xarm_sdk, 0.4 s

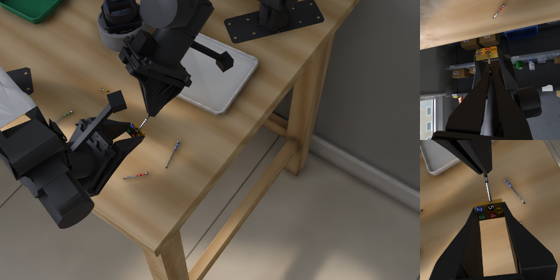R 300 -38 890, -36 63 -69, 90 43 -7, 30. L 286 5 920, 28 -67 -69, 96 18 21, 4. Camera 826 -34 1676, -51 12 -85, 28 96 -3
right.set_servo_cartesian([300.0, -37.9, 890.0, -173.8, -46.2, 111.2])
right.set_gripper_position(337)
left.set_servo_cartesian([286.3, 5.4, 920.1, 162.8, 43.9, 88.4])
left.set_gripper_position(45)

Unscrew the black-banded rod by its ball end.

right.set_servo_cartesian([300.0, -38.0, 889.9, -173.8, -46.2, 111.2])
right.set_gripper_position(222)
left.set_servo_cartesian([285.0, 5.7, 919.3, 211.4, 36.5, 157.8])
left.set_gripper_position(0)
